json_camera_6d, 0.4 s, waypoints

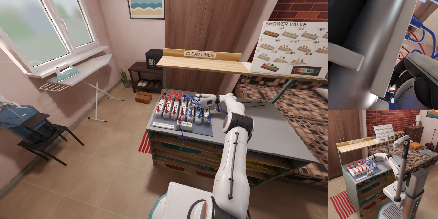R 229 -85 950, -66 -31 68, -75 39 -54, 0, tips 18 55 152, 26 82 157, 9 64 90, -14 61 80, -31 59 73. Base. Head 14 43. Camera 1542, 0 -73 -69
{"arm": {"position": [0.229, -0.085, 0.950], "rotation": [0.094, 0.867, 0.489, -0.745, 0.387, -0.543], "gripper": 0.000, "thumb": [0.018, 0.055, 0.152], "index": [0.026, 0.082, 0.157], "middle": [0.009, 0.064, 0.090], "ring": [-0.014, 0.061, 0.080], "little": [-0.031, 0.059, 0.073]}, "base": [0.000, 0.000, 0.000], "head": [0.236, 0.757]}

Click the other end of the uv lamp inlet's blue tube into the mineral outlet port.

{"arm": {"position": [0.230, -0.067, 0.966], "rotation": [0.101, 0.868, 0.485, -0.745, 0.390, -0.542], "gripper": 0.000, "thumb": [0.029, 0.082, 0.136], "index": [0.032, 0.050, 0.136], "middle": [0.009, 0.064, 0.089], "ring": [-0.015, 0.061, 0.079], "little": [-0.031, 0.060, 0.072]}, "base": [0.000, 0.000, 0.000], "head": [0.236, 0.757]}
